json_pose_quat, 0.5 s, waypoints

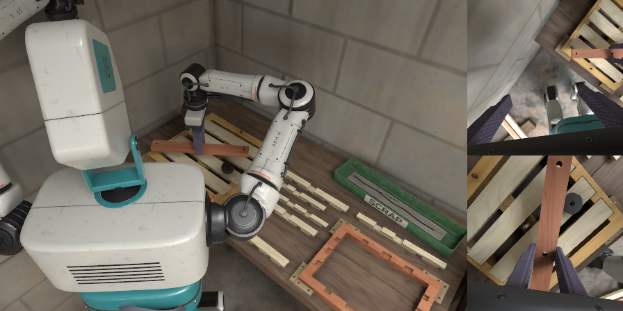R 452 -129 101, 0 1 -100, -99 15 0, 36. L 415 149 365, 0 0 -100, 0 -100 0, 128. Base. Camera -392 -208 858, 72 -3 -69, -4 -100 -1
{"right": {"position": [0.452, -0.129, 0.101], "rotation": [0.002, -0.652, 0.758, 0.002], "gripper": 0.036}, "left": {"position": [0.415, 0.149, 0.365], "rotation": [0.000, 1.000, 0.000, 0.000], "gripper": 0.128}, "base": [0.000, 0.000, 0.000]}

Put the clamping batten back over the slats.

{"right": {"position": [0.492, -0.169, 0.087], "rotation": [0.000, -0.920, 0.392, -0.003], "gripper": 0.000}}
